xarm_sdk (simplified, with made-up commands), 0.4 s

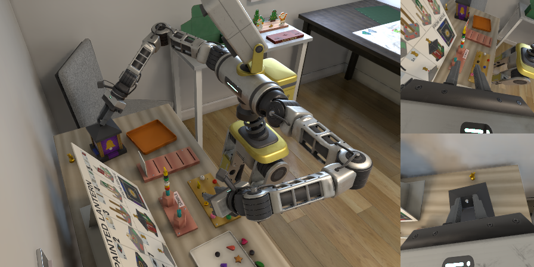R 569 -288 170, 70 10 -71, 15 -99 0, 26. L 379 341 262, 13 -80 -58, -99 -16 0, 32. Base. Camera 678 885 1003, -34 -69 -64, -89 45 -1
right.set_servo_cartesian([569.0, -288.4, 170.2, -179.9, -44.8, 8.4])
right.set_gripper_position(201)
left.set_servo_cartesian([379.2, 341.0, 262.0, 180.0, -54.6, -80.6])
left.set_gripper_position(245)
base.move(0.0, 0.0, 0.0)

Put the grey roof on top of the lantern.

right.set_servo_cartesian([569.1, -288.4, 163.9, -179.9, -44.8, 8.4])
right.set_gripper_position(1)
left.set_servo_cartesian([379.1, 341.0, 262.0, 180.0, -54.6, -80.6])
base.move(0.1, -0.2, 0.0)
